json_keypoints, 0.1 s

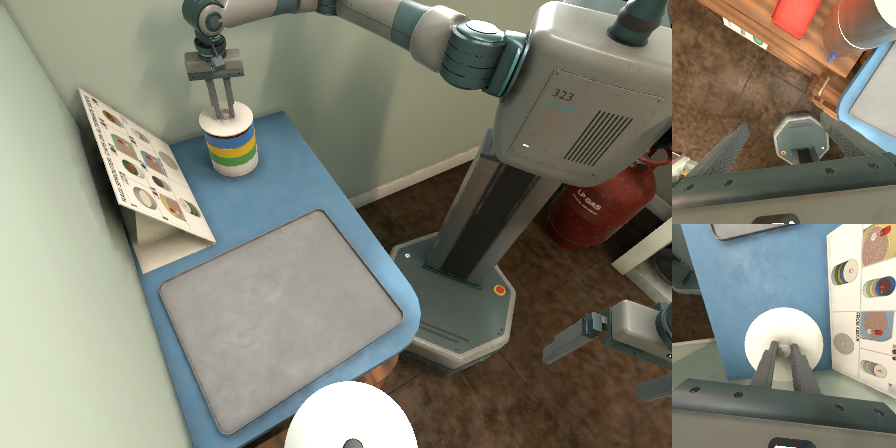R 188 -799 209, 0 0 -100, 59 -81 0, 24. L 560 99 318, 0 0 -100, 0 -100 0, 128. Base. Camera 869 -239 902, -55 -18 -81, -38 92 6
{"right": {"points": [187.9, -798.5, 329.1, 174.9, -781.0, 209.1, 200.7, -816.2, 209.1]}, "left": {"points": [560.5, 98.7, 438.3, 560.3, 24.8, 318.2, 560.1, 172.8, 318.4]}, "base": [0.0, 0.0, 0.000]}

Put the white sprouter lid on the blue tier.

{"right": {"points": [171.6, -810.7, 319.1, 165.7, -802.8, 199.1, 177.5, -818.9, 199.1]}, "left": {"points": [560.2, 98.3, 438.5, 560.1, 24.6, 318.3, 559.9, 172.6, 318.7]}, "base": [0.1, -0.1, 0.000]}
